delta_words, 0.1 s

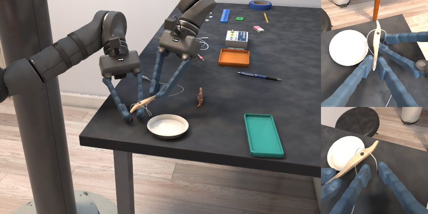R -67 467 815, 27 68 -68, -95 5 -32, 16. L -5 431 852, -40 78 -49, -77 0 64, 6. Camera 487, 0 48 88, 100 0 0

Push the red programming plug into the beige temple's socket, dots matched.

R up 1 near 2 tipaway 0 open 1 L right 0 close 6
